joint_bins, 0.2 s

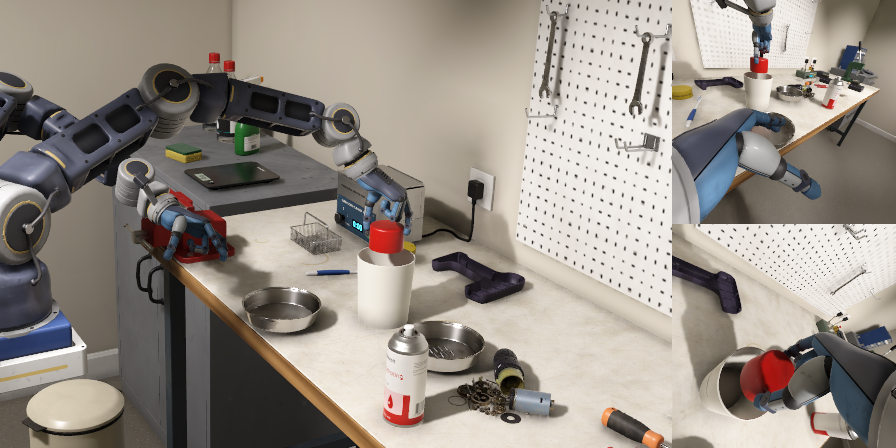R joints -28 67 -49 55 19 45 47, 913 -105 189, 0 0 -100, 71 -71 0, 41, tips 13 2 105, 12 75 105, 5 38 52, -8 37 46. L joints 70 83 67 127 -24 10 -10, 589 43 135, -29 -80 -53, -94 34 0, 81, tips 13 11 103, 20 -89 104, 5 -90 105, -8 -34 55. Torso joints 680. Camera -98 -1566 836, 49 80 -34, 86 -51 4

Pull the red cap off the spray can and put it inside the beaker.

128 128 128 128 128 128 128 83 128 128 128 128 128 128 128 128 128 128 128 128 141 132 131 129 115 139 135 255 128 128 128 128 128 128 128 128 128 128 128 128 128
